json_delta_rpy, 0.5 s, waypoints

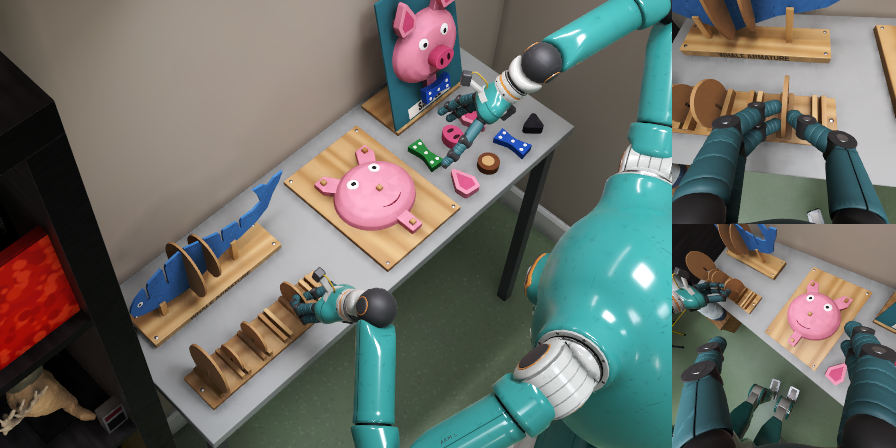R 430 -154 285, 53 40 -75, 37 -90 -22, 126, tips 0 -75 146, 12 74 147, -12 74 147. L 562 194 87, 71 -15 -69, -26 -96 -5, 4, tips 0 11 146, 12 -10 147, -12 -9 147. Base. Camera 77 1021 1778, 25 -50 -83, -89 -46 0

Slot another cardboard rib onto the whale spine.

{"right": {"position": {"x": -0.1, "y": 0.0, "z": 0.0}}, "left": {"position": {"x": 0.9, "y": 0.0, "z": 21.6}, "grip": 0.00, "thumb": {"thumb_x": 0.0, "thumb_y": -33.4, "thumb_z": -21.8}, "index": {"index_x": 0.0, "index_y": 26.8, "index_z": -14.7}, "middle": {"middle_x": 0.0, "middle_y": 27.2, "middle_z": -14.9}}, "base": {"forward": 0.0, "left": 0.2, "turn_left": 0.0}}
